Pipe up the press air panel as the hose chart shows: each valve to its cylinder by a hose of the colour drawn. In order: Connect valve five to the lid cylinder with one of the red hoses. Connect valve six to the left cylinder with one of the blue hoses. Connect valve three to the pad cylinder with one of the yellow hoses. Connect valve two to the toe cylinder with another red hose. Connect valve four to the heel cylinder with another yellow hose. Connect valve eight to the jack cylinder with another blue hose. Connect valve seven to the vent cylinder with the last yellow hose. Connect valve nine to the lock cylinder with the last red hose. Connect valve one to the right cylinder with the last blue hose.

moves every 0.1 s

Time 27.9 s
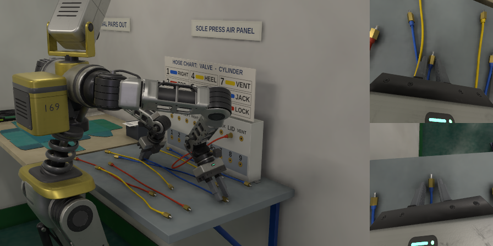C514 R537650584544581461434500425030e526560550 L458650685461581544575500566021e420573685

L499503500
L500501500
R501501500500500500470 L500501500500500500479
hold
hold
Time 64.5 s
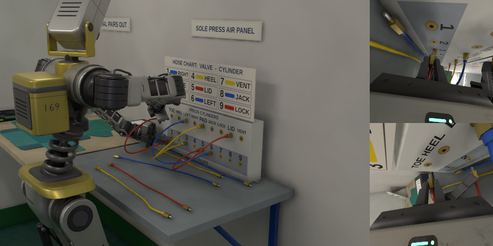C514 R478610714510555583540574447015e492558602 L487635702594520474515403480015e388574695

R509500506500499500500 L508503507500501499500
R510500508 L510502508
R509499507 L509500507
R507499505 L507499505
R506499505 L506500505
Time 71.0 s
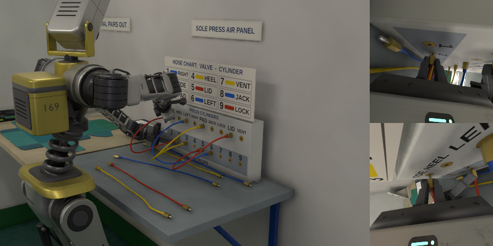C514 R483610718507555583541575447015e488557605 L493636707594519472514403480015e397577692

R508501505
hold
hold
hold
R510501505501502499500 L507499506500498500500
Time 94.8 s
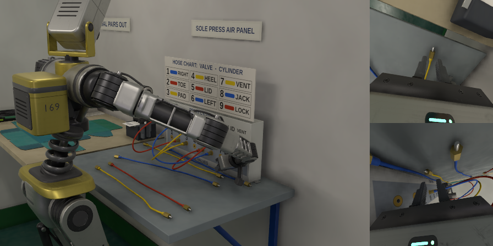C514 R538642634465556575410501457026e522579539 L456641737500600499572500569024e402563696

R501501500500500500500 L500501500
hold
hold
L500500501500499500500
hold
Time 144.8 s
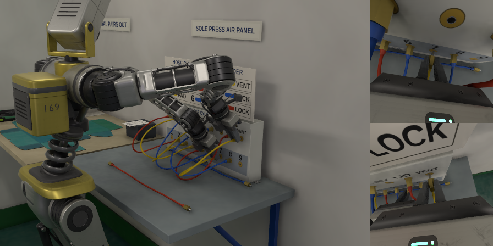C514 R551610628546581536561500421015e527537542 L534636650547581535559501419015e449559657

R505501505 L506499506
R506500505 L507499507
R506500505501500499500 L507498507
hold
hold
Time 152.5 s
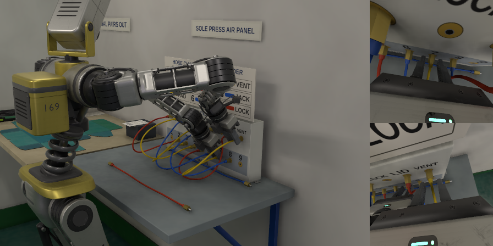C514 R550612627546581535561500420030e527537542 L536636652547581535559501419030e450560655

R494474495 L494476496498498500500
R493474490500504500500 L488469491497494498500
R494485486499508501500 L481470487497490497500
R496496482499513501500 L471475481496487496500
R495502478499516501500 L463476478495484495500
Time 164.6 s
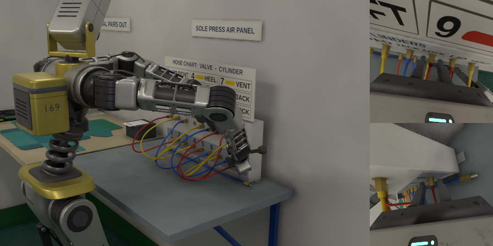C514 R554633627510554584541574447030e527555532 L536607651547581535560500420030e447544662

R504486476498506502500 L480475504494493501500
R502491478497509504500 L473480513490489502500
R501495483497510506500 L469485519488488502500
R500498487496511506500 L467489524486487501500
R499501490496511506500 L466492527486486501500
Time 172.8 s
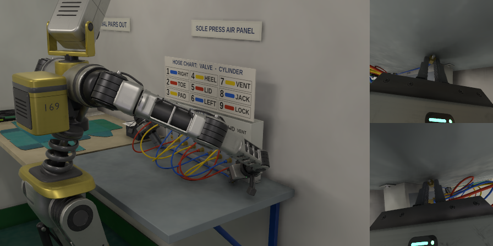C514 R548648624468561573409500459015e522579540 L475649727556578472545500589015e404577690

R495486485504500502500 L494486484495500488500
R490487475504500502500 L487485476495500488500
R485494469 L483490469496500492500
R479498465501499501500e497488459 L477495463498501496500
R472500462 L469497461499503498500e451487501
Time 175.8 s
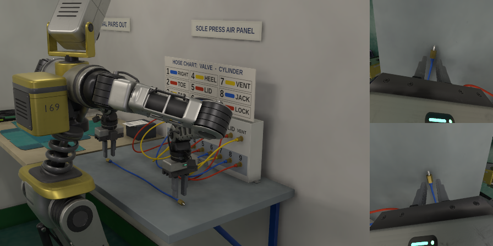C514 R500644577500600500421500439024e522563514 L423644676492599511580500561024e364566695

R499498501485500488500 L501497499515500512500
R499498501485500488500 L501498499516500512500
R499497500485500488500 L500498499516500513500
R499497500485500488500 L500498499515500513500
R499498501485500488500 L501497498515500512500e542506497
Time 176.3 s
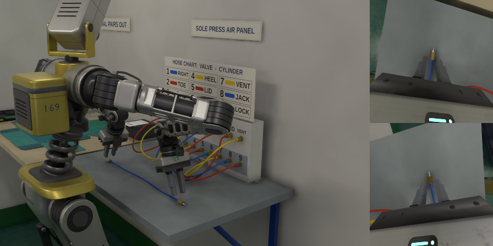C514 R499643577522594473421501439024e526567537 L424642676471588538580500561024e383574695

R499498501485500489500 L501498499512500509500
R499498501486500490500e494504541
R499499500489500492500e495499533 Le504499500
R499499501494500495500
Re499496509
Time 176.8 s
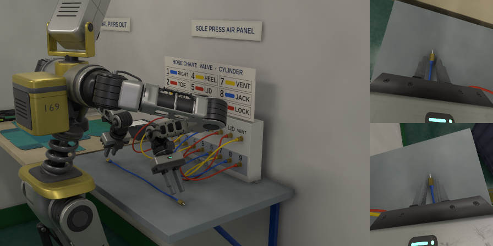C514 R499642578536581454421500439024e524568555 L424642675465581547580500561024e392574695

R500500499
hold
hold
R501502500 L500501500500499500500
R503510499500503500500 L498510504500495501500e502498501
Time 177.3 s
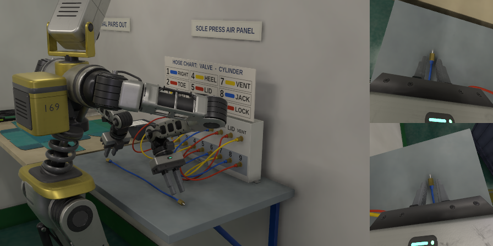C514 R499642578535581454421500439024e524568555 L424642675464581546579500562024e392574695

R505519498500505500500 L496518508500492501500e504498500
R505521498500504500500 L496519509500494500500e501499500
R504517498 L496516506
R502509498 L497510503
hold
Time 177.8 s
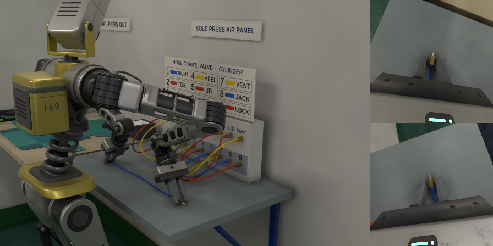C514 R501650577533581452418500443024e523571555 L422650678460581544574500567024e393574694

L500501500
R500501500500500500476 L500501500500500500476
hold
hold
hold
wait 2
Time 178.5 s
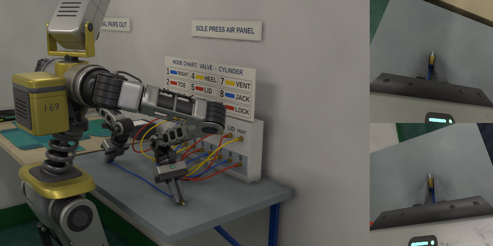C514 R501650577533581452418500443015e523571555 L422650678460581544574500567015e393574694

R500491500500498500500 L501492500500501499500
R500480502500496500500 L502481500501503497500
R497468506500491500500 L504469501501505494500
R494462511500487499500e503474513 L506463502501508491500
R492461517500484499500e499465526 L508463504501511490500
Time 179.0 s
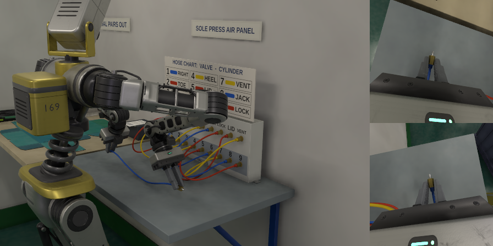C514 R499636580541581458427501431015e525564557 L424636679473584548580491560015e388568697

R491464522500482500500e494460533 L510468506501513490500
R489469527499482500500e492463533 L512476509501514490500
R489473530499482500500e487468532 L514482512500515490500
R490477533499483500500e485473530 L514487514500517491500
R490480535499484500500e485479526 L514491515501517492500
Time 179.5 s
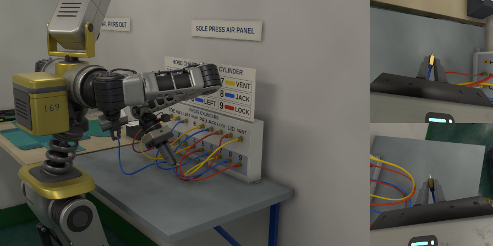C514 R494621596553580472453500412015e520546573 L431625685503586552590476535015e376559698

R491483536500484500500e481477526 L515495515501517493500
R492486537500484500500e481478523 L516499515501518493500
R494486538499485500500e483482519 L516499516501518493500
R494488539499485501500e485489516 L516501516501517493500
R495490539500485501500e488495513 L517503516501517493500
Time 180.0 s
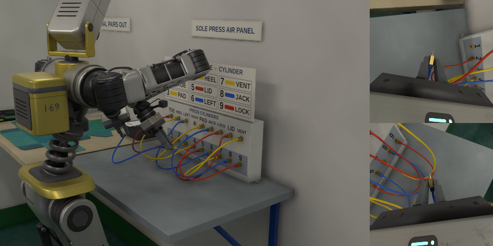C514 R490614616558580487480498402015e511536585 L440625693529583548593464505015e364556697

R496491540500485500500e489497512 L517504515501518493500
R497491539500485500500e487494512 L517505515501518493500
R498491540500485500500e489495510 L518506515500517493500
R500493540500485500500e490497509 L519506515500517492500
R501494540500485500500 L520506515500517492500
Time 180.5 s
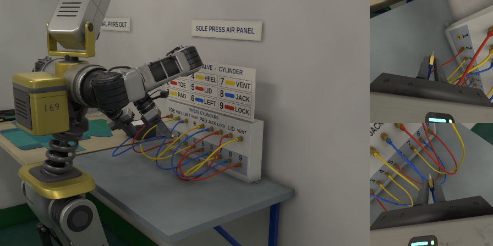C514 R490609637560580502507497400015e505534591 L450628701553577536585452476015e356555694

R502494540501485500500 L520506514500517492500
R503494541501484500500e496504505 L521506513499517491500
R505496541501484500500e498508504 L522507512498516491500
R506497540501484501500e497505504 L523507511497516491500
R508498540501483501500e497502503 L525506510496516490500
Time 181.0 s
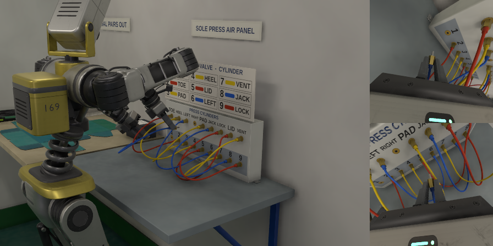C514 R492607659556581520536499407015e502536594 L461632708573567514565439455015e360555696

R511498540501483501500e498504503 L526505510496516489500
R514502539501483501500 L527505510496515490500
R515505538501484501500 L528504509496513491500e551489508
R516508530501488500500e499508501 L525505506496510493500e542500503
R515510522501492500500e499512503 L520505504497507496500e529506500
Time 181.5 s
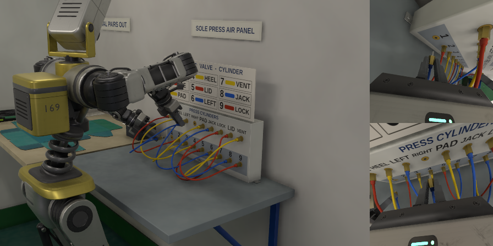C514 R501609677548581535559500419015e501540596 L475635712583555491543427447015e382551699

R511507513500496500500 L513504503e518508500
R507504507500498501500 L510501504499501499500e509504499
R504500504 L505500503e504505500
R502500502500500500500 Le499503500
L500500501
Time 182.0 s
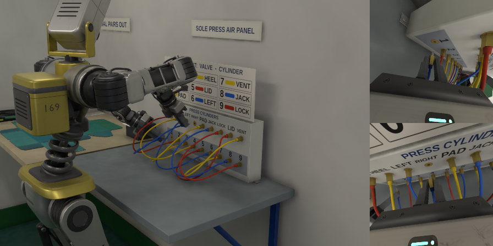C514 R503611680546581536561500421015e501543596 L478636713583554488541426447015e387553699

hold
hold
hold
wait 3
R506500502 L505500504500501500500
R511500505 L509500507500502500500
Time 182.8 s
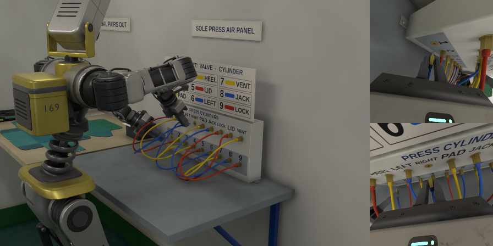C514 R505610681547581536561500421015e501543596 L480635714583554488540426446015e388554699

R512501507499500501500 L511500508
R509500507 L509500507
R506499506 L507500506
R506500505 L506500505
R506501505 L506500505
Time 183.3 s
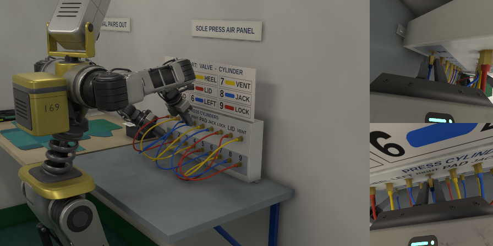C514 R509610684546582535561500421015e500545597 L484636718583554487540426446015e395554698

R506500505 L507500505
R506500504 L506499505
hold
hold
R505500503
R506500503 L505499504
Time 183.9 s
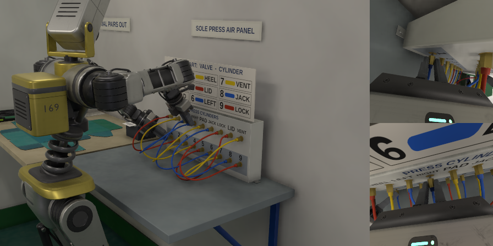C514 R510610685545582535561500421015e499545598 L484636718582555486540426446015e397555698

R510500505502500498500 L508498507501498498500
R514500508503500498500 L512497510501497497500
R518500510506500499500 L515496513499496495500
R521500511508500500500 L518496516498496494500
R521500511502500496500 L517496516503496498500
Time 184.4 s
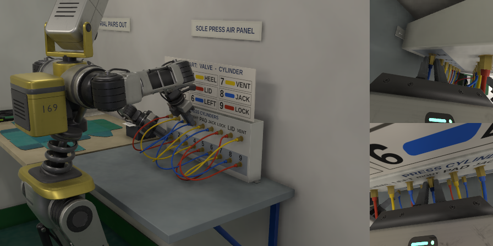C514 R511610685544581539562505421015e501546597 L485636719584552485538423449015e398558697

R519500509496501492500 L516496515508496502500
R517500508501501495500 L514496513503496499500
R516500507508501501500 L513496512497497494500
R508500503505501501500 L506497506498498496500
R500500499498500498500 L499499500502500501500
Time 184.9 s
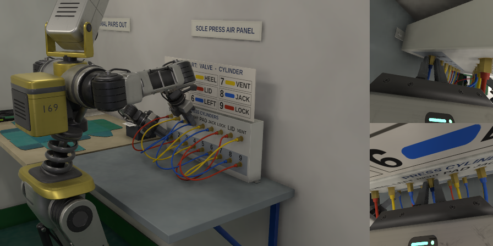C514 R511610686544581539561505421015e501546597 L486636719584552486539424448015e398557697

R498500498496500497500 L498499499503500502500
hold
L499499499501500500500
hold
L498499499
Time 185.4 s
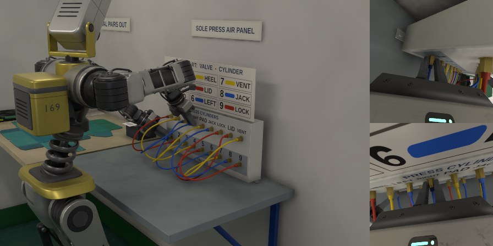C514 R511611686546581536561501421015e500546598 L486636719583554487540426446015e397555698

R498500498499500500515 L498499499500500500515
R499500498
hold
hold
R500498499 L500499500
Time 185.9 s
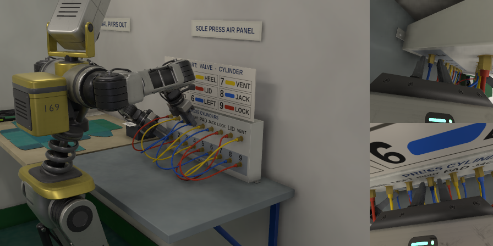C514 R511611685546581536562500421030e500546598 L485636719583554487540426446030e396555698

R497488497 L492492504
R494478494 L483487508
R492476485 L476489505502497498500
R493480475499501500500 L472496496504493497500
R496487467 L469500486506491499500
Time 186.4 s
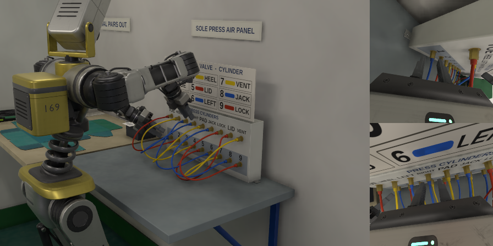C514 R508602679546581535561500421030e504538593 L476632720585552493541426446030e384552699

R499493462499501500500 L469501479508491501500
R501497458 L468495475510493504500
R502497455499501500500 L464488473511496509500
R502496454 L465481475510500512500e454495484
R502496456500500500500 L470480480508504513500e467487487
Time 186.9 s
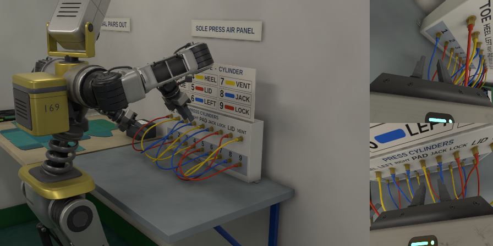C514 R508598657547581534560499420030e514530578 L458627708578561512554442439030e354556693

R503497460501500500500 L476484485505507512500
R502497465 L480490489501508509500
R501497471500500500500 L484493493500507505500
R500497477 L486496496500505502500
R500498485500500500500 L490498497499503501500
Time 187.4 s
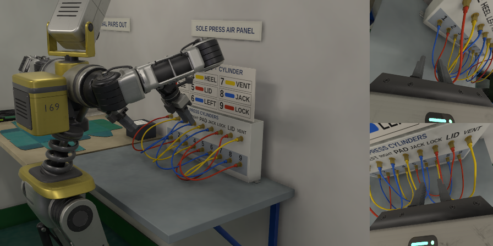C514 R508597639547581536561500420030e520527564 L447622703570571506554452431030e344552689

R500499493 L495499498
R501500498
hold
R500500500
hold
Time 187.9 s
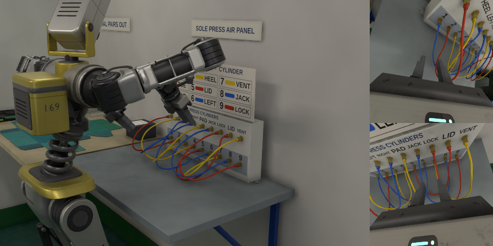C514 R508596637547581535560500420030e521526562 L446621703570571505553452431030e343552688

hold
R500500500
hold
hold
hold
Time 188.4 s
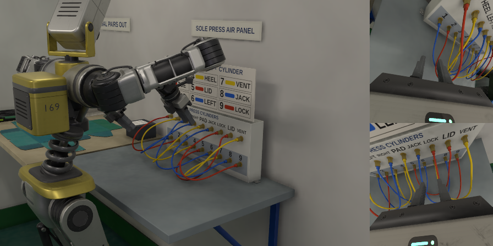C514 R508596637547581535560500420030e520526562 L446621703570571505553452431030e343552688

done
